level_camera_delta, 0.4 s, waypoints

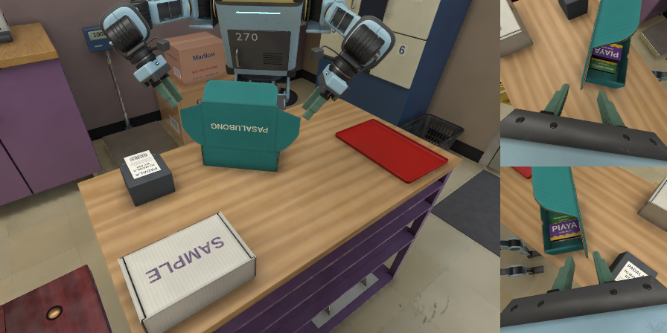R -217 401 806, 54 83 -14, -14 -8 -99, 35. L 158 404 750, -55 83 -1, 12 9 99, 54. Base. Camera 624, 0 63 78, 100 0 0

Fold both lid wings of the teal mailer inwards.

R517529489498501500500 L474528497499503500496 B500500500
